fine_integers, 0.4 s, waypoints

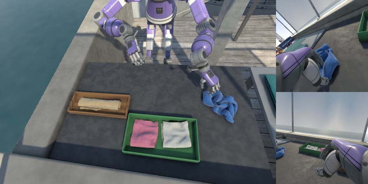R 584 -66 970, 31 54 -78, 93 1 38, 34, tips 15 22 124, 21 71 125, 4 72 125, -13 72 122. L 694 339 859, 6 7 -100, -61 -79 -9, 43, tips 15 -18 124, 21 -76 125, 4 -76 125, -13 -76 122. Base. Camera 1219 77 1647, -50 -17 -85, -15 98 -11
58356,-6613,96962,-18852,-21268,-9809,3412,1507,2249,12433,2140,7149,12529,365,7172,12546,-1290,7211,12186,69391,33918,85894,-28881,9859,-462,4317,1501,-1774,12441,2119,-7584,12519,366,-7598,12524,-1292,-7639,12164,0,0,0

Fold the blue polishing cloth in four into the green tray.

58352,-6603,96963,-18850,-21269,-9809,3465,1523,2191,12435,2137,7155,12526,368,7179,12542,-1288,7217,12183,69913,34673,81387,-29003,9682,-432,4347,1546,-1811,12442,2115,-7595,12519,369,-7604,12520,-1287,-7572,12165,-2,2,0
